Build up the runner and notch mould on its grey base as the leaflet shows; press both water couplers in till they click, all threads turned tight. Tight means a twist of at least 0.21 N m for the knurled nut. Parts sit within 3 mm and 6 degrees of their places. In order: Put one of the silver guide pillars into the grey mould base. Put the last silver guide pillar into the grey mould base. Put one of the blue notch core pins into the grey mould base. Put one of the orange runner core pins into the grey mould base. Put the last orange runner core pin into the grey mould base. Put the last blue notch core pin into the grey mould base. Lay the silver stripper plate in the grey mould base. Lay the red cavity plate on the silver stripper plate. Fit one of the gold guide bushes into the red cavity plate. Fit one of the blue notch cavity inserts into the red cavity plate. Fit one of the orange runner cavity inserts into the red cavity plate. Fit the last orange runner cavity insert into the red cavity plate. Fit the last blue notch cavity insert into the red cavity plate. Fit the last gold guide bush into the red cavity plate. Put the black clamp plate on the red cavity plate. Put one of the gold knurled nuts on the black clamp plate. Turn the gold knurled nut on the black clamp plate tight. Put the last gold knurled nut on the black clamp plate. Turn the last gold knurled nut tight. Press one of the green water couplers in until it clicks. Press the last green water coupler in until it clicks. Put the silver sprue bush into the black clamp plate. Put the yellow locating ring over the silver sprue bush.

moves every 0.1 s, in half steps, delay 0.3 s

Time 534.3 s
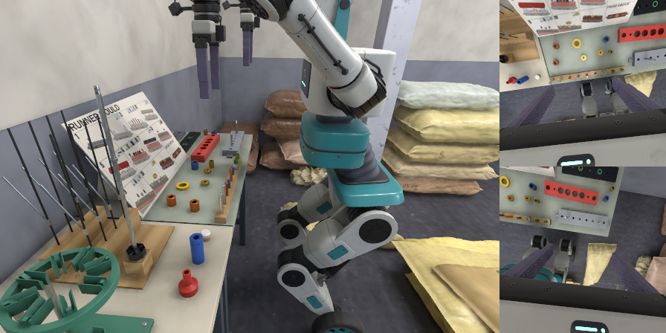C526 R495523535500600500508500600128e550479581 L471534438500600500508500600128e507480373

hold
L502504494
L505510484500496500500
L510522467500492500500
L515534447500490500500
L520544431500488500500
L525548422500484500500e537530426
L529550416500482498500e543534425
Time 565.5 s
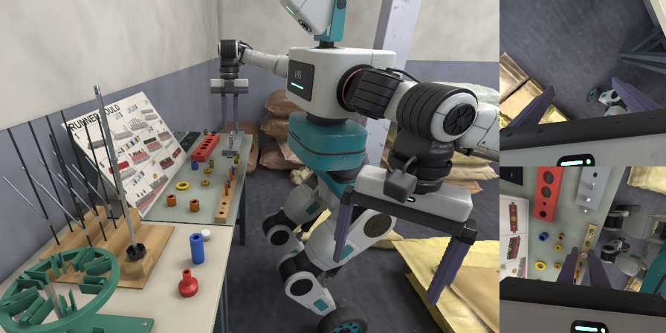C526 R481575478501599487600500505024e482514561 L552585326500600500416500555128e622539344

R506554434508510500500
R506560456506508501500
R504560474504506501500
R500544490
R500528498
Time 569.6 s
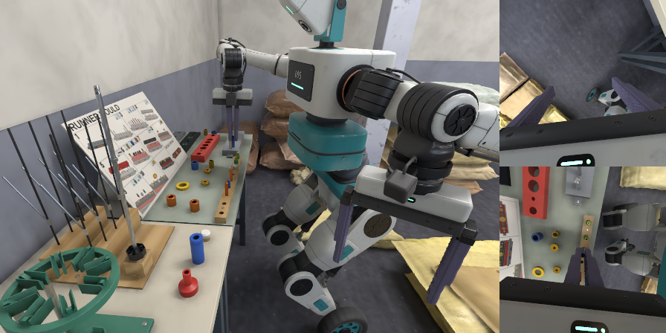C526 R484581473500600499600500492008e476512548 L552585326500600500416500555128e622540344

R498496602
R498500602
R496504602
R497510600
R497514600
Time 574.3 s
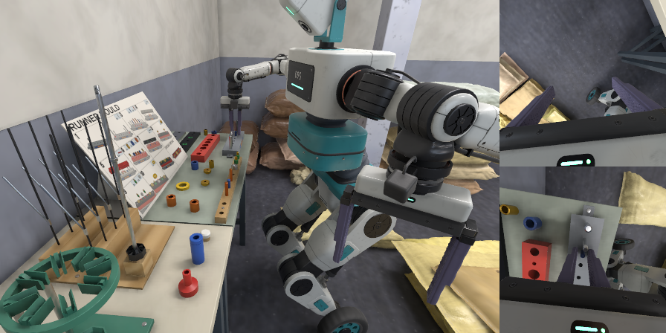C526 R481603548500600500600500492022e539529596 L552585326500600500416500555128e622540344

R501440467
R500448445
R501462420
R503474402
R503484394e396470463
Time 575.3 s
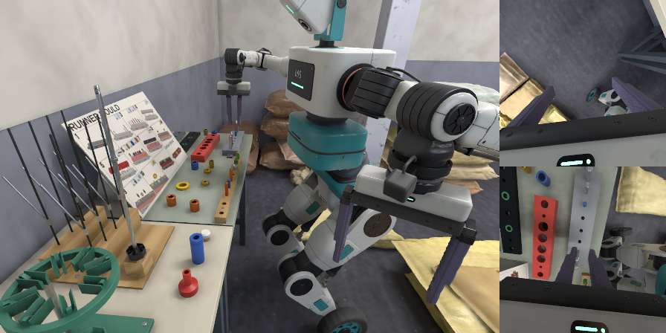C526 R482583518500600501600500492026e509522587 L552585326500600500416500555128e622539344

R502496390
R501498392
R501498392
R500500389
R500500389e464488392
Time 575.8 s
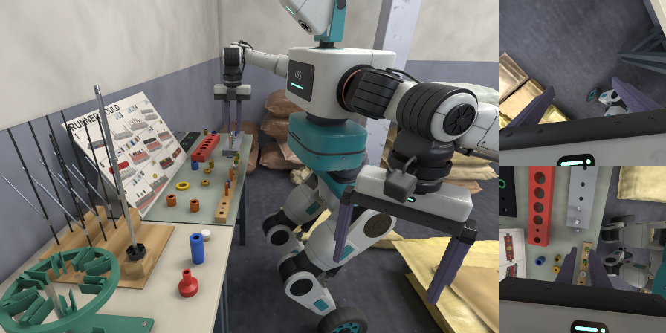C526 R483581488500600501600500492026e483514562 L552585326500600500416500555128e622539344

R501504392e476488396
R500510396
R499518403
R498532426
R498544452
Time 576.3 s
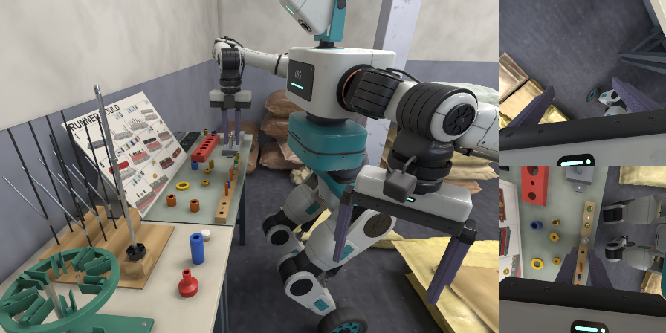C526 R483581458501600501600499492026e471510531 L552585326500600500416500555128e622539344

R497540477
R498530491
R498516500
hold
hold
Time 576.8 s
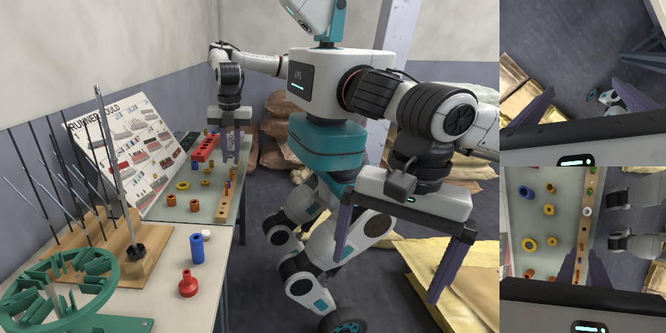C526 R484590440501600501600499492026e469515513 L552585326500600500416500555128e622540344

hold
R500510500
R500520500
R500528500
R500532502
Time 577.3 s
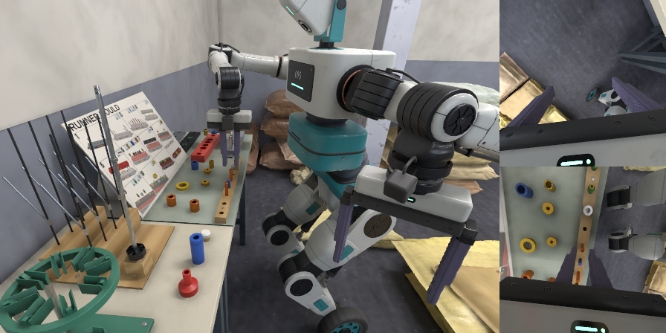C526 R483592440500600500600500492026e469516514 L552585326500600500416500555128e622540344

R500528502
R500518500
R500510500
R500504500
hold
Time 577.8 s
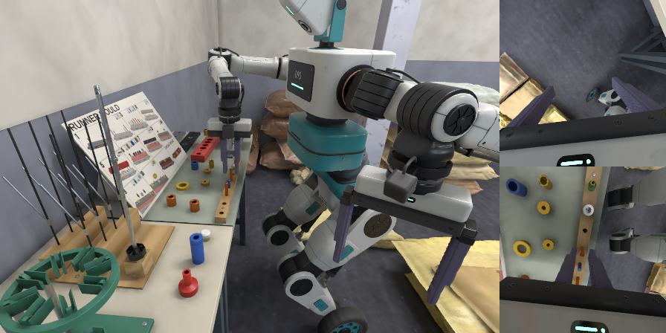C526 R483599441500600500600500492026e469520513 L552585326500600500416500555128e622540344

hold
R500500500500500500474
hold
hold
hold
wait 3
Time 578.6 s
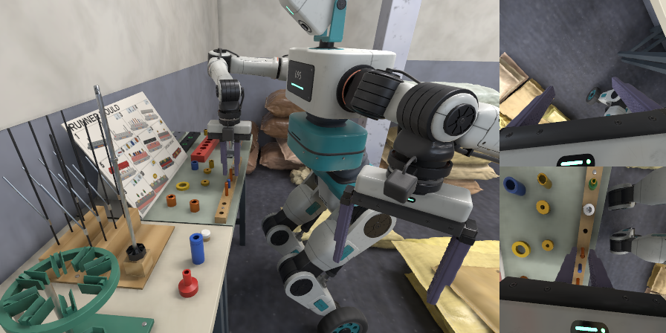C526 R483600440500600500600500492025e469520513 L552585326500600500416500555128e622540344

hold
R500488500
R500472500
R499450504
R500432510
R500424529
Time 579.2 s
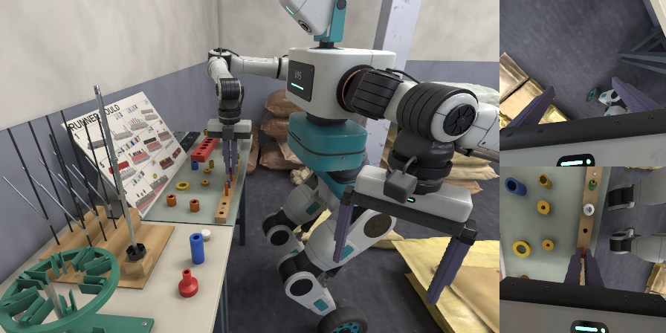C526 R483598440500600500600500492008e469520513 L552585326500600500416500555128e622540344

R499426549
R498438573
R497452589
R497466600e521484599
R498474604
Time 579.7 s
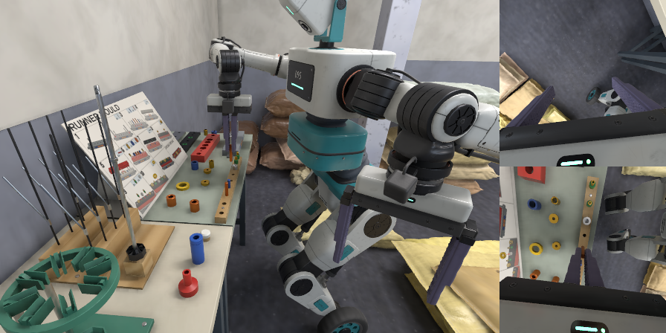C526 R483580449500600499600500492008e470511521 L552585326500600500416500555128e622540344

R497480606
R497486606
R497492606
R497496606
R497502606
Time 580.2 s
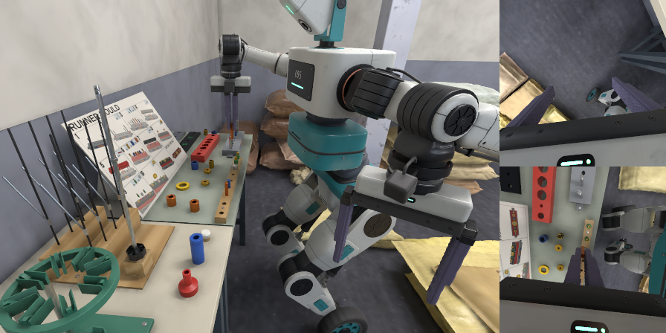C526 R482571477500600499600500492008e477508549 L552585326500600500416500555128e622539344

R497506608
R497512608
R497516606
R498522604
R498530602
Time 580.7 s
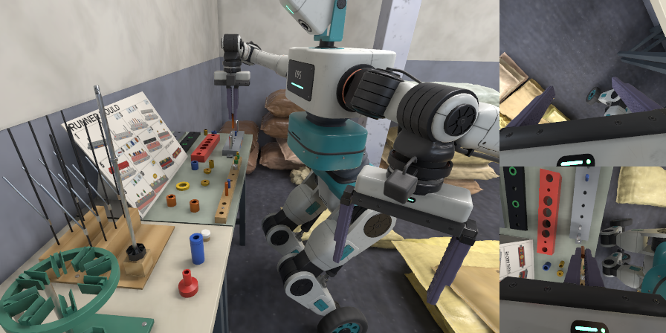C526 R481571506500600499600500492008e495516577 L552585326500600500416500555128e622539344

R496544593
R497556579
R499564553
R499566531
R499552514
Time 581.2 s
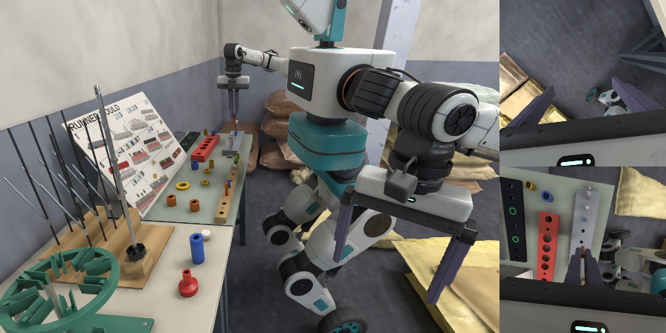C526 R481580533500600499600500492008e522525593 L552585326500600500416500555128e622539344

R499532504
R500514500
hold
hold
R500500498
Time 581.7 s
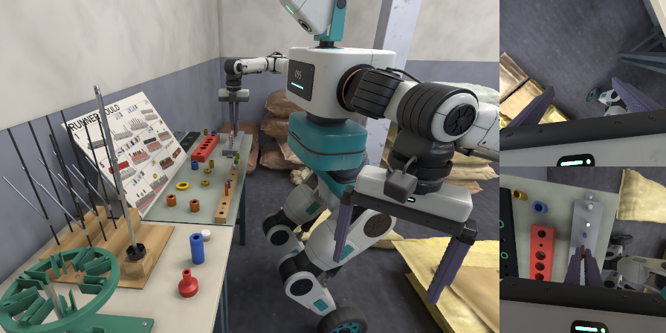C526 R480594539500600500600500492008e531527595 L552585326500600500416500555128e622539344

R500502498
R500510500
R500516500
R500512500
hold
hold
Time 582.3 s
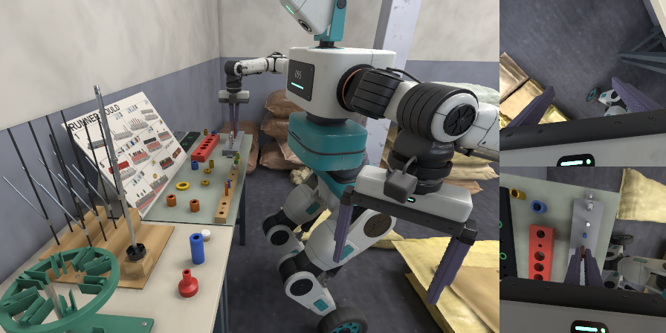C526 R481596539500600500600500492008e531527595 L552585326500600500416500555128e622539344

R500508500
R500516500
R500516500
R500514500
hold
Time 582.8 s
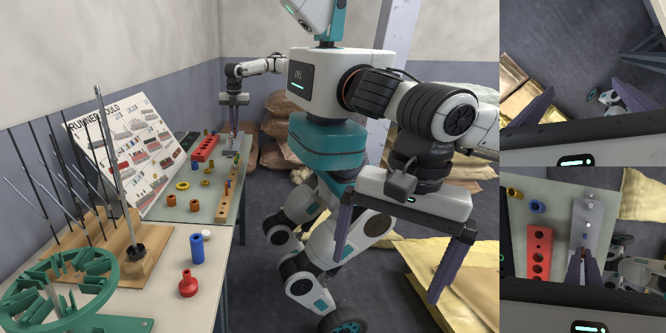C526 R481598539500600500600500492008e531527595 L552585326500600500416500555128e622539344

hold
R500502500500500500514
hold
hold
hold
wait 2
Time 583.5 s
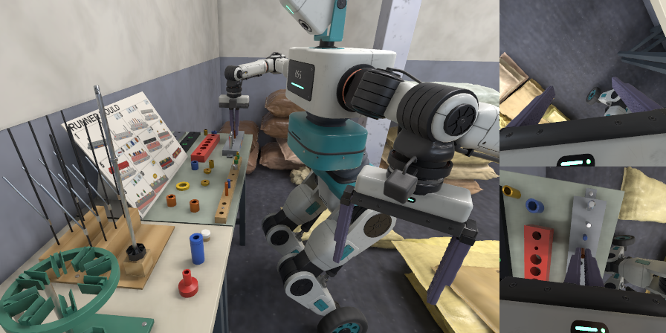C526 R481600539500600500600500492008e531527595 L552585326500600500416500555128e622539344

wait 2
R500488500500500500504
R500474500
R500458498
R499446494
R498444479
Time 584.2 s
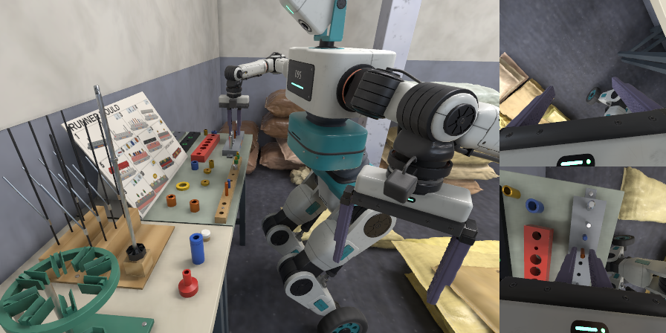C526 R481599539500600500600500492026e531527595 L552585326500600500416500555128e622539344

R501452459500500500500
R501462433
R501472412e411478468 Le502500500
R501482402
R500490400
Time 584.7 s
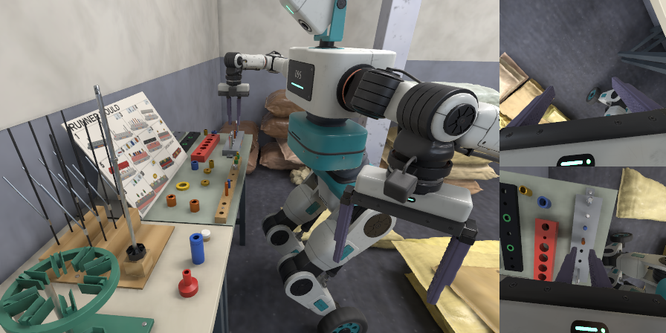C526 R480586534500600500600500492026e526526594 L552585326500600500416500555128e622539344

R502496398
R500494398
R500494398e417474420
R500496398e425474412
R500498398e433480405
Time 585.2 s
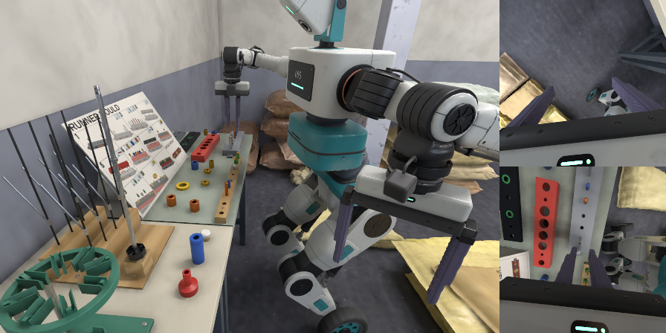C526 R481581508500600501600500492026e499520580 L552585326500600500416500555128e622539344

R502498398e443484406
R502500398e452488401
R500500398e461490399
R500500398
R500500398
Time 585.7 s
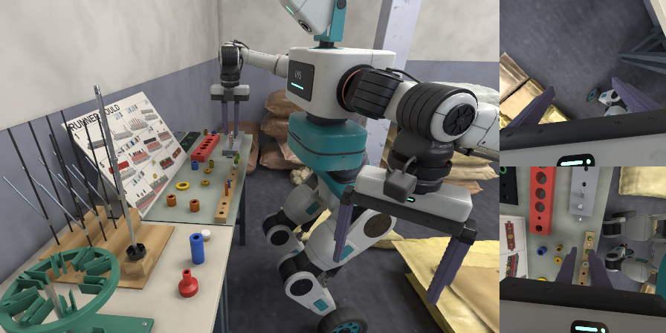C526 R481580479500600501600500492026e478513554 L552585326500600500416500555128e622539344

R500502398
R500502400
R498504399
R498508399
R499514403
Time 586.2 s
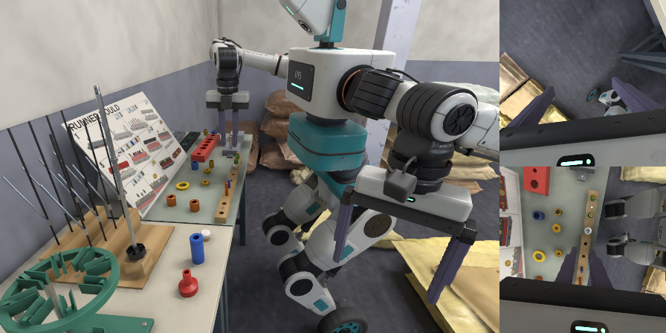C526 R482580451500600501600500492026e470512524 L552585326500600500416500555128e622539344

R499522412
R498534434
R497542458
R496538481
R497528493
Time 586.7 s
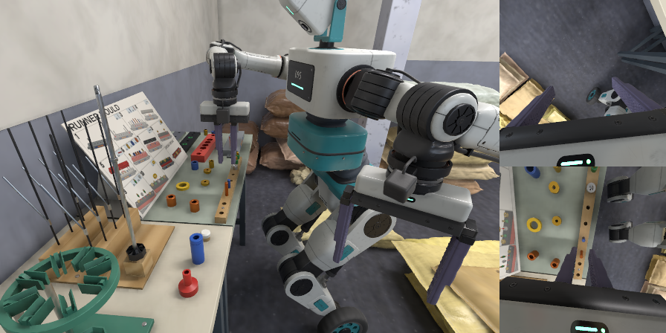C526 R482583424501600501600499492026e472514498 L552585326500600500416500555128e622539344

R498514500
hold
hold
R498510500
R500520500
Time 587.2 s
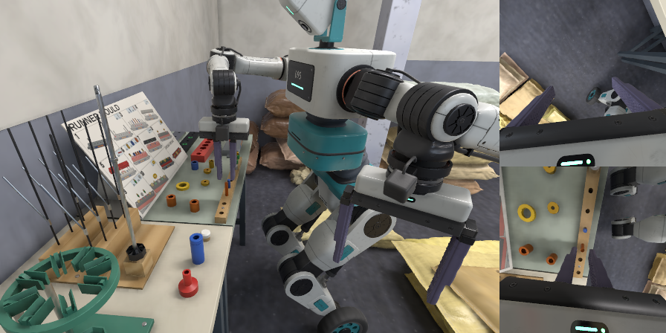C526 R482592418500600500600500492026e473519492 L552585326500600500416500555128e622539344

R500530500
R500534502
R500528500
R500518500
R500510500
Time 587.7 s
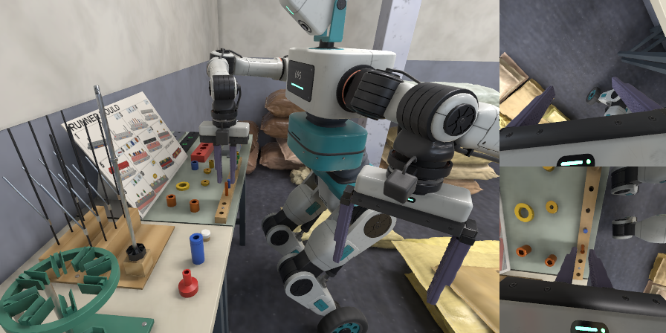C526 R482596418500600500600500492026e473521492 L552585326500600500416500555128e622539344

hold
hold
hold
R500500500500500500474
hold
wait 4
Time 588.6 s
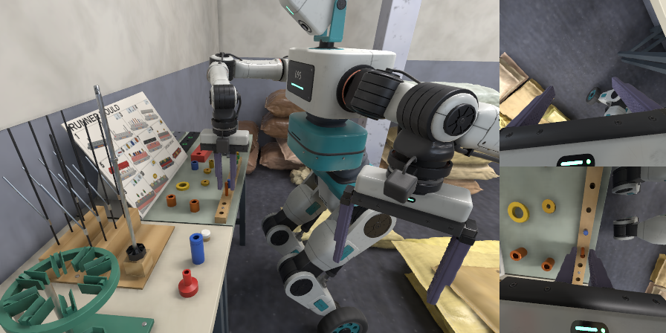C526 R482600418500600500600500492026e473523492 L552585326500600500416500555128e622539344

hold
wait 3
R500488500
R500472502
R499452506
R499438514
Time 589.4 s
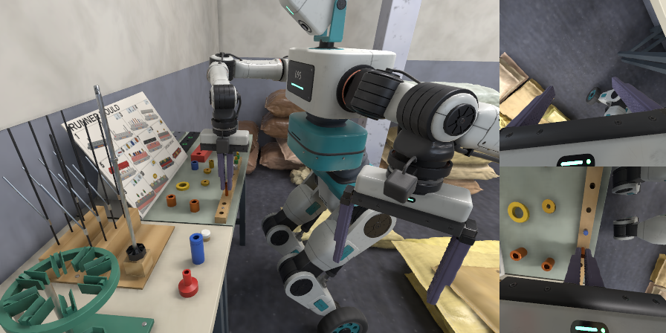C526 R482600418500600500600500492008e473523492 L552585326500600500416500555128e622539344

R500434537
R501438562
R498448584e488464581
R499456596
R500466602
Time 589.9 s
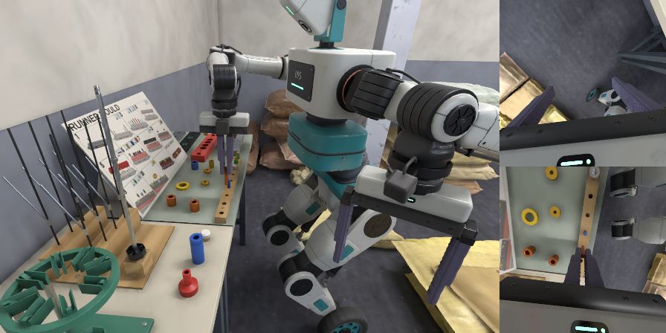C526 R481587422500600500600500492008e472516497 L552585326500600500416500555128e622539344

R498472604
R498476604
R500480604
R499484606
R499488608
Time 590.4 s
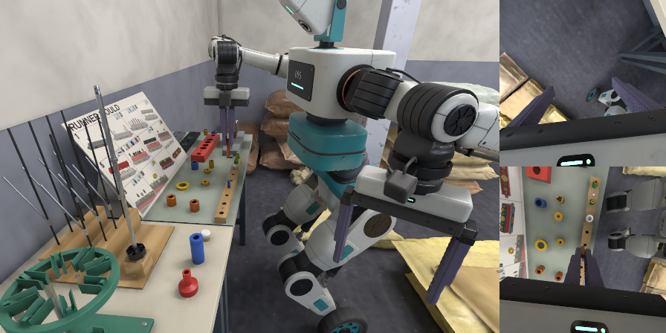C526 R481575448499600499600500492008e470509523 L552585326500600500416500555128e622539344

R499492606
R499496606e551510605
R499500608e561512604
R499504608
R499510608
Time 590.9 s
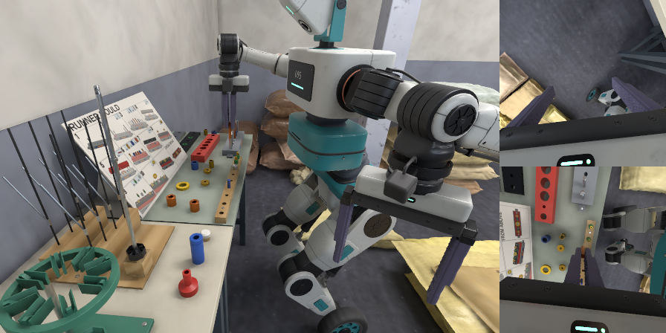C526 R481571477499600499600500492008e478511553 L552585326500600500416500555128e622539344

R497514606
R497520606
R498528602
R499542590
R500556574
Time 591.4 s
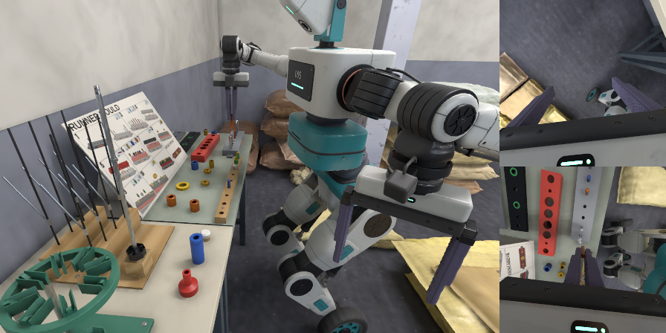C526 R480573507500600499600500492008e498517579 L552585326500600500416500555128e622539344

R499568549
R498568526
R500552510
R502532502
R500514500
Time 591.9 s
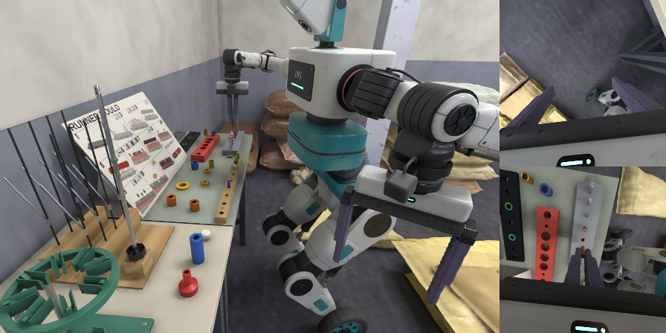C526 R480586529500600500600500492008e520526592 L552585326500600500416500555128e622539344

hold
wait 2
R500502500
R500504500
R502512500
R502516500
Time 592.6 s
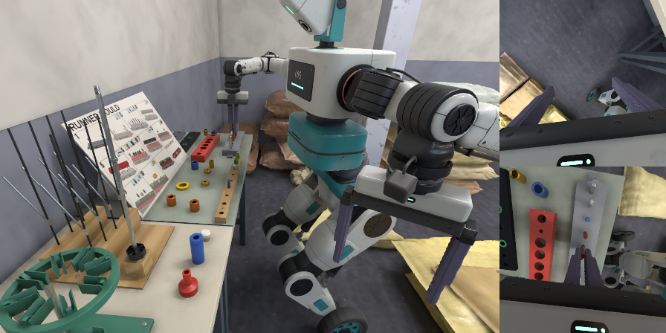C526 R480594530500600500600500492008e522527592 L552585326500600500416500555128e622539344

R500512500
hold
hold
hold
R500506500
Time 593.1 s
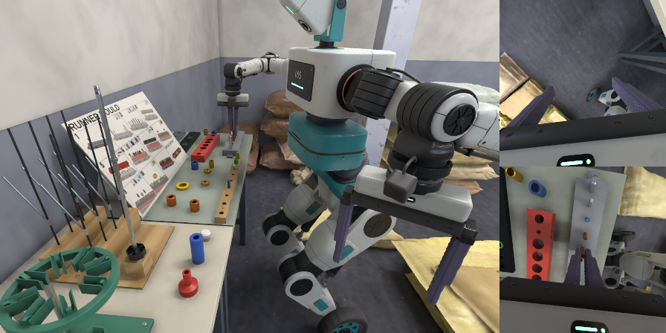C526 R480597530500600500600500492008e522527592 L552585326500600500416500555128e622539344

R500514500
R500518500
R500514500
R500508500
hold
hold
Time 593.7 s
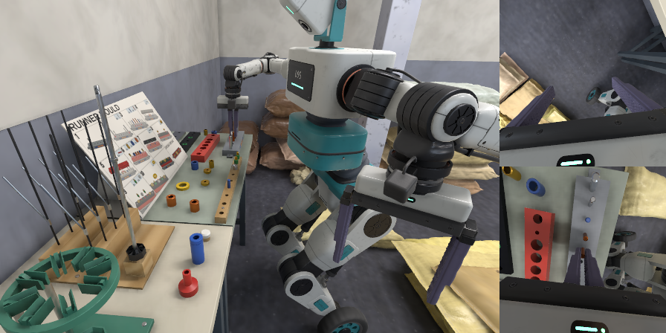C526 R480599530500600500600500492008e522527592 L552585326500600500416500555128e622539344

R500502500498500500514
hold
hold
hold
hold
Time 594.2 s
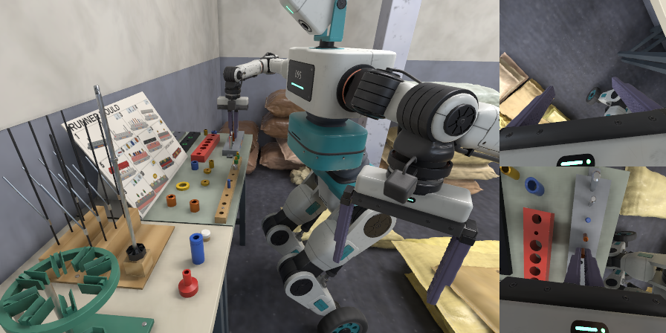C526 R480600530500600500600500492008e522527592 L552585326500600500416500555128e622539344

hold
hold
R500500500
hold
hold
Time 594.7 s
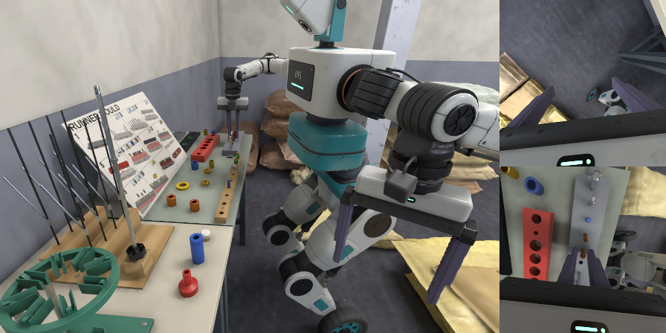C526 R480600530500600499600500492022e522527592 L552585326500600500416500555128e622539344

R500488500500500500504
R500474500
R500456498
R499444494
R501446476
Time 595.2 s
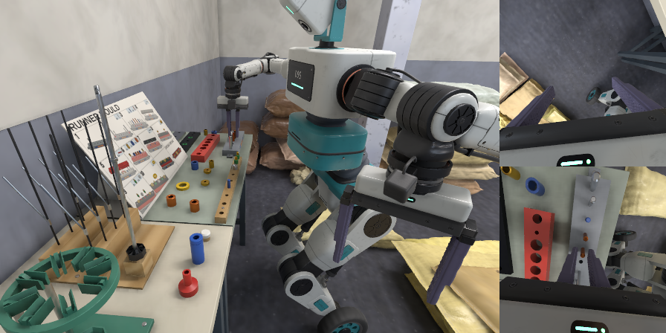C526 R480598530500600499600500492022e522527593 L552585326500600500416500555128e622539344

R502454455
R501466429e426478465
R502478408
R502488400
R502494396
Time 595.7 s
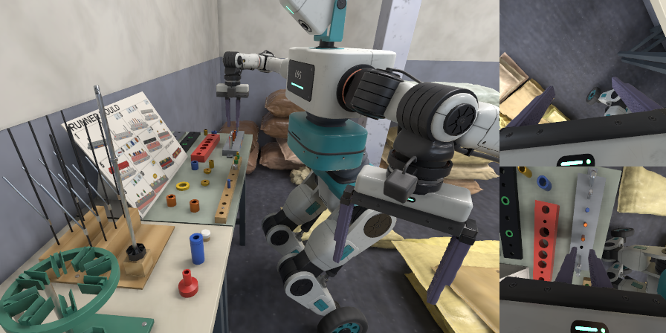C526 R480585523500600499600500492026e517525591 L552585326500600500416500555128e622539344

R505496395
R503498394e418478408
R502500396
R502500396
R502500396
